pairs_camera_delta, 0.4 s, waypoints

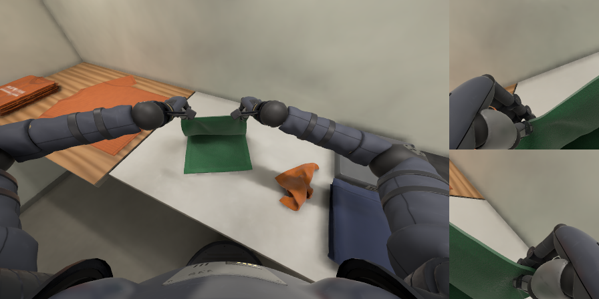R 69 -136 623, -19 31 93, -15 -95 28, 0, tips 14 40 125, 22 51 126, 5 51 127, -12 47 122, -28 49 110. L -142 -127 590, 16 30 94, -6 95 -29, 0, tips 15 -47 123, 22 -56 127, 5 -48 122, -12 -47 121, -28 -49 109. Base. Head 0 52. Camera 567, 0 -62 -78

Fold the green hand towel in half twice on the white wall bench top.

R: position x=+1 y=+43 z=-6 rotation rx=+3.8 ry=-0.2 rz=-0.3 thumb thumb_x=+6 thumb_y=+40 thumb_z=-22 index index_x=-3 index_y=-23 index_z=-11 middle middle_x=+0 middle_y=-13 middle_z=-8 little little_x=+0 little_y=+0 little_z=+0 | L: position x=+2 y=+51 z=-7 rotation rx=+3.8 ry=-0.3 rz=+0.1 thumb thumb_x=+5 thumb_y=-31 thumb_z=-18 index index_x=-3 index_y=+25 index_z=-12 middle middle_x=+0 middle_y=+3 middle_z=-1 ring ring_x=+0 ring_y=-1 ring_z=+1 little little_x=+0 little_y=+0 little_z=-1 | base forward=+0 left=+0 turn_left=+0.0
